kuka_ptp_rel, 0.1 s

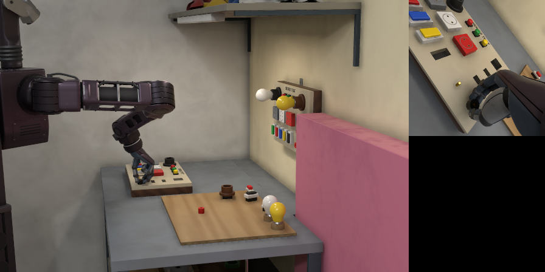R joints 88 35 -117 116 51 -73 113, 445 -85 53, -21 9 -97, 91 -34 -23, 11, tips 8 28 103, 20 50 105, 5 52 105, -9 35 47, -18 35 43. Torso joints 712. Base. Camera -833 -1565 564, 72 67 -18, 68 -74 -2

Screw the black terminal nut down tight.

PTP_REL {A1 -0.48, A2 -2.10, A3 0.93, A4 -2.07, A5 4.46, A6 -4.03, A7 9.40}
GRIP(0.0)
SET_thumb({thumb_x 1.1, thumb_y -0.6, thumb_z -0.5})
SET_middle({middle_x -0.5, middle_y -1.1, middle_z -0.3})
